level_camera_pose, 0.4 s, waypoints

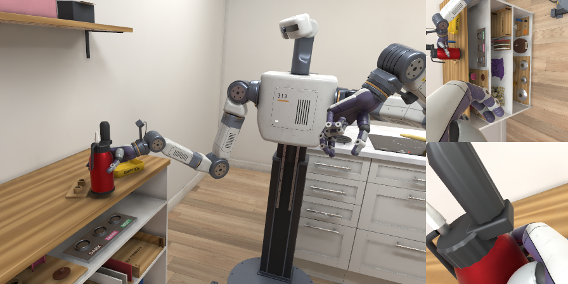R -374 435 1039, -36 41 -84, -92 1 40, 71, tips 15 7 125, 20 92 126, 4 92 125, -13 93 121, -28 92 108. L 306 212 680, -26 81 -52, 57 -31 -76, 46, tips 15 -17 124, 24 -77 125, 6 -78 125, -10 -40 66, -21 -39 59. Base. Camera 546, 2 29 96, 100 -6 0
R406609510464541416408501540071t500500500i500500500m500500500r500500500l500500500 L577553420474581448557469424046t500500500i500500500m500500500r500500500l500500500 B500500500

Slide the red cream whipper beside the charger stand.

R411608502467541415407501536055t504546490i500481501m501483498r500490500 B500496480
